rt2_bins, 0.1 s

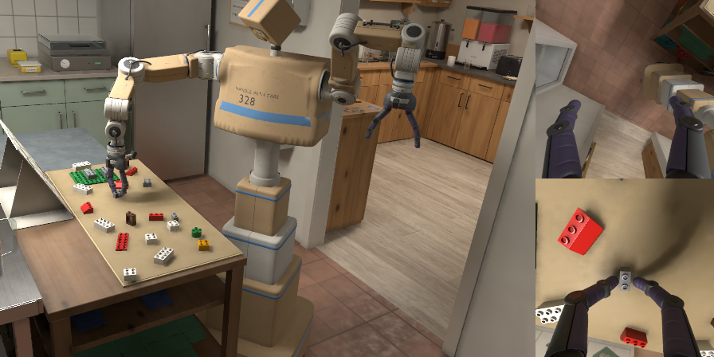R 425 -408 33, 0 0 -100, 29 96 0, 20, tips 0 -17 146, 0 19 146. L 300 500 383, 0 0 -100, 0 -100 0, 126, tips 0 75 146, 0 -74 147. Base. Camera 1815 643 831, -87 -30 -38, -36 93 9

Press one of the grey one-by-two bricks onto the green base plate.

0 128 128 128 128 128 128 231 128 129 128 128 127 128 128 128 128 128 128 128 0 128 128 128 128 128 128 128 128 128
